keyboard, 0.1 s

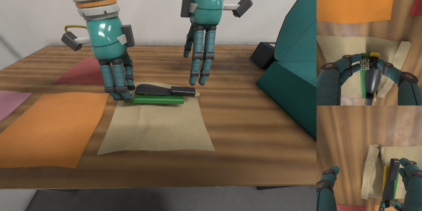R 92 141 282, 0 100 1, 1 1 -100, 126, tips 0 -74 145, 12 72 147, -12 72 147. L -79 176 217, 7 100 0, 5 0 100, 31, tips 0 24 145, 12 -24 146, -12 -24 146. Base. Head 0 48. Camera 1036, 0 74 67, 100 0 0

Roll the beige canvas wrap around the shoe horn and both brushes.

L> f1 s6 x15
